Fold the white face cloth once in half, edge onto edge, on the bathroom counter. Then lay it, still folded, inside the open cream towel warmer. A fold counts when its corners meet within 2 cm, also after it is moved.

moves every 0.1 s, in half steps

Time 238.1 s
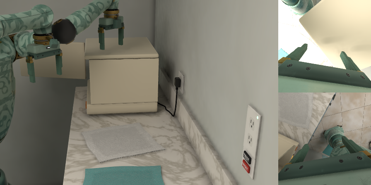C520 R414599571500600500439500421110e369547513 L469588646500600499561501579110e424559597

R496502501 L496502501
R496496501 L496494501
R494482502e495480507 L495480504e505498506
R494464502499500498500e489458512 L494464502499500498500e502484512
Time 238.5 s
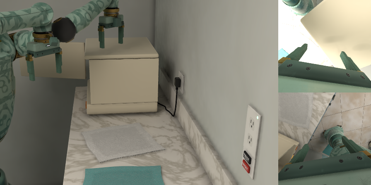C520 R414596571500600500439500421110e368545513 L469585646500600499561501579110e423558597

R493452504e489450515 L493452504e500472513
R494446502e489450515 L495446504e499466514
R498452501e492458512 L498450501e500468513
R498460501e498466510 L500460500e502474512
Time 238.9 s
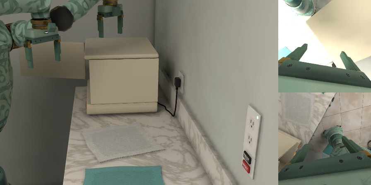C520 R414585571500600499439500421110e364532516 L469574647500600499562501579110e421548599

R496462501e498466510 L498460501e502476512
R496462501e498466510 L497460503e505478512
R498470501e501472507 L497468503e505484509
R498484501e507484505 L500484500e506496508
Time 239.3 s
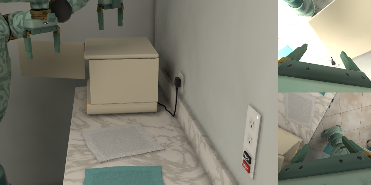C520 R414578571500600499439500421110e362522518 L469566647500600499562501579110e420540601

R497498500501500502500e507502502 L500498500501500502500
R497504500
hold
hold
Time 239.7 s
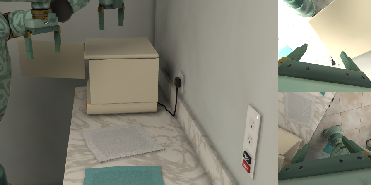C520 R414577571500600500439500421110e362521518 L470566646499600499562501579110e420539601

hold
R505532491496488493489 L494498502499500498489
R518566478491474486478 L496500501499500498478
R525578474489470483500
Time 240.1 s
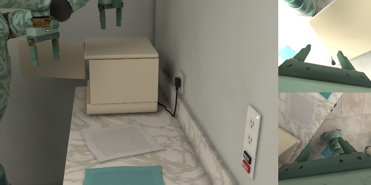C520 R417586568506600497449500414088e363523516 L469566646500600498562501579088e420539601

R526574478490470482489 L498500501502500499489
R528574484492468481500
R528574487492468481489 L496500501500500500489
R531574490492470481500 L496500501
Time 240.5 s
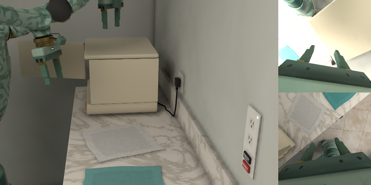C520 R424602564521598494471500404066e365530513 L469566646500600499562501579066e420539601

R533574493495470481489 L497500503500500500488
R536572496496468480500 L497500503
R539570497496470480495 L497500503500500500496
R541570500498470481500 L496500501
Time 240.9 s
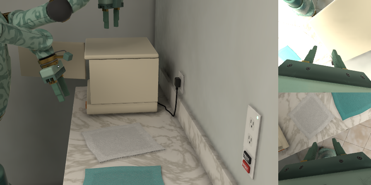C520 R432616563534594497491500400050e368539511 L469566646500600499562501579050e420539601

R545570501499470480500
R551572505501468479500
R552570506502468480500
R553568508502470480500
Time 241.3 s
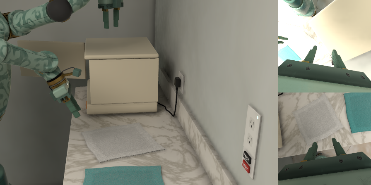C520 R443631564546588507514500401050e371553510 L469566646500600499562501579050e420539601

R556568511505470481500
R558568514505468481500
R557562513506472482500
R532536507505484488500
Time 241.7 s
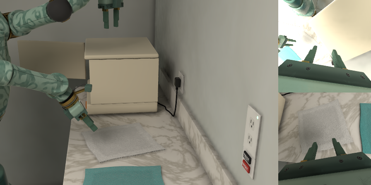C520 R457646567555581523538500407050e373569513 L469566646500600499562501579050e420539601

R507512502502494493500
hold
hold
hold
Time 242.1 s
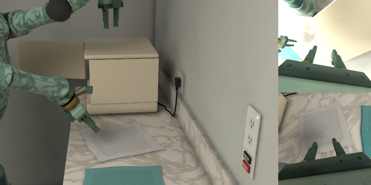C520 R458647567556579524539500408050e373572513 L469566646500600499562501579050e420539601

hold
R491500502
R490500503 L493500504
hold
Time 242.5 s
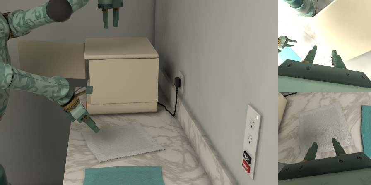C520 R458647567556579524539500408050e373572514 L469566647500600499562501579050e420539601

hold
hold
L498502504503502500500
L500502510508508501500
L505502522518518503500
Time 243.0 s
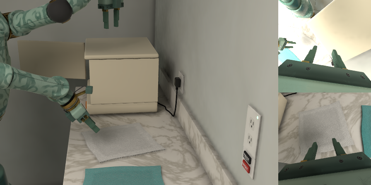C520 R458647567556579524539500408050e373572514 L469566648499600503565498576050e420540601

L512502534532530507500
L521500545547544513500
L535496552561558520500
L550488554571568529500
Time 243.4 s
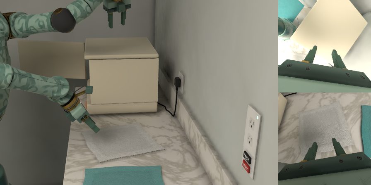C520 R458647567556579524539500408050e373572514 L476566658495591541589485544050e423549601

L569482549580578537500
L591478531589584548500
L611480502596588556500
L629494468602592566500e508594525
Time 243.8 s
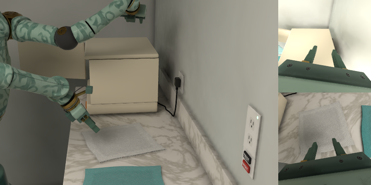C520 R458647567556579524539500408050e373572514 L494562663507554584599508487050e426567602

L640522431601592572500e504594530
L640562400602590579500e500592534
L625602378598584577500e495584535
L604642365594580576500e492576538
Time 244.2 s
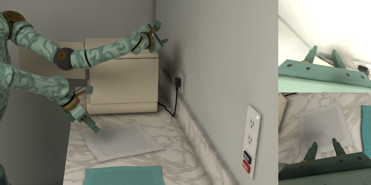C520 R458647567556579524539500408050e373572514 L527577639557499582546583469050e423589606

L574674366585574572500e489566537
L541690380576568567500e488556536
L512690399567560559500e490544535
L489670424552550548500e494530531
